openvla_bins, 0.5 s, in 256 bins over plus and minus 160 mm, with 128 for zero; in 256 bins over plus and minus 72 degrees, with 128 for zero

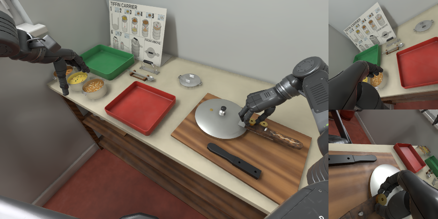R 321 43 598, 6 66 75, -100 4 5, 19, tips 15 29 124, 23 63 125, 6 64 125, -10 43 56, -22 42 51. L -287 -97 536, 6 66 74, -22 74 -64, 96, tips 15 12 123, 21 -106 124, 4 -106 125, -13 -107 122, -28 -104 102. Base. Camera 1368, -7 -66 -75

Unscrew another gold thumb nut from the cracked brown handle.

127 123 122 127 120 119 12 128 128 127 129 129 128 128 129 128 128 128 129 128 128 128 128 128 128 128 128 128 255 128 128 128 128 128 128 128 128 128 128 128 128 128 128 128 128 128 128
